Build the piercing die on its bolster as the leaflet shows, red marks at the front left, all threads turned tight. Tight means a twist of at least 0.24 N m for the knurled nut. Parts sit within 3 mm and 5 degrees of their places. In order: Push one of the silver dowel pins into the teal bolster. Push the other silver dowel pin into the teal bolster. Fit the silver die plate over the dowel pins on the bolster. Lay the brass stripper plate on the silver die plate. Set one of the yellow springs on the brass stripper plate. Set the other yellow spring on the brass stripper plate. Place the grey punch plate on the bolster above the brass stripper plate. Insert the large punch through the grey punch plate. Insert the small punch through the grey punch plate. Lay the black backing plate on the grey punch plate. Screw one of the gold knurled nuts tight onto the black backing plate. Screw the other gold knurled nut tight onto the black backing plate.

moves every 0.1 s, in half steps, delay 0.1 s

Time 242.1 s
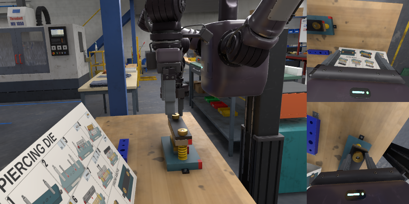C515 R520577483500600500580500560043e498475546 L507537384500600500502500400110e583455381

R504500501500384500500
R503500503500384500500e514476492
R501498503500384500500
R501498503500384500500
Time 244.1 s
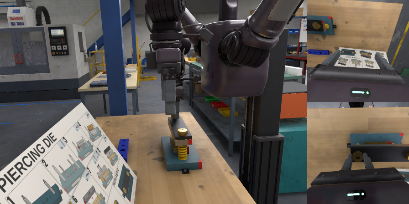C515 R520576483500600500516500401033e518451535 L507537384500600500502500400110e583455381

hold
hold
hold
R501500503500530500500
R501500503500564500500
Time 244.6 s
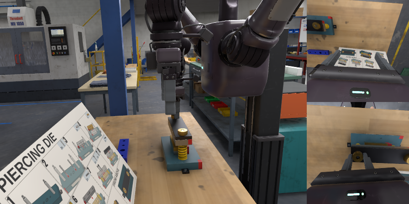C515 R520576483500600500518500402033e519450535 L507537384500600500502500400110e583455381

R501500503500588500500e479514509
R501500503500606500500
R501500503500614500500e476520512
R501500503500616500500
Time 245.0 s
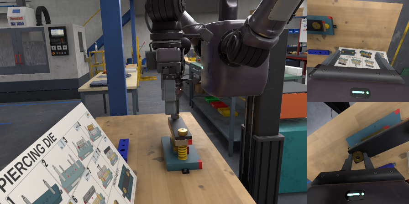C515 R520576483500600500466500406033e514454537 L507537384500600500502500400110e583455381

R503500503500616500500
R503500503500616500500e478522513
R503500503500616500500
R503500503500610500500
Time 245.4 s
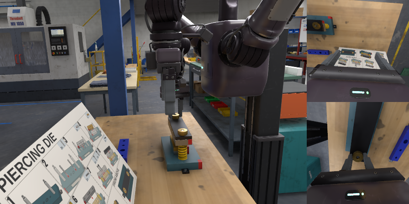C515 R520576483500600500405500468033e509459540 L507537384500600500502500400110e583455381

R503500503500584500500
R503500503500554500500e493508502
R503500503499540502500
R503500503499538502500
